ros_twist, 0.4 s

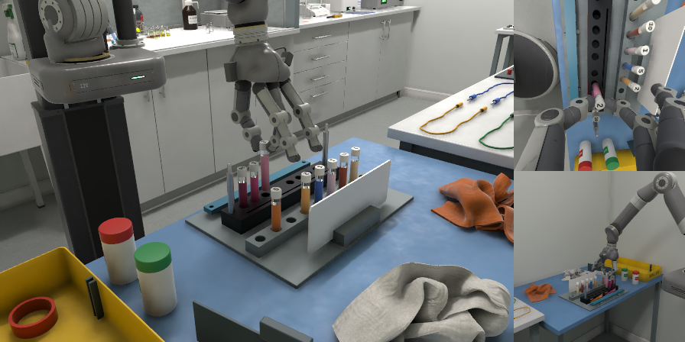R 557 178 151, 14 2 -99, 97 18 14, 13, tips 0 -19 176, 30 96 175, 0 17 177, -30 96 175. Camera 1157 -250 435, -75 51 -42, 57 82 -2

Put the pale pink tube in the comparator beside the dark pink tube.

twist: {linear: {x: -0.002, y: 0.000, z: -0.008}, angular: {x: 0.00, y: 0.00, z: 0.00}}
gripper: {position: 0.000}
thumb: {thumb_x: 0.000, thumb_y: 0.000, thumb_z: 0.000}
index: {index_x: 0.000, index_y: 0.000, index_z: 0.000}
middle: {middle_x: 0.000, middle_y: 0.000, middle_z: 0.000}
ring: {ring_x: 0.000, ring_y: 0.000, ring_z: 0.000}
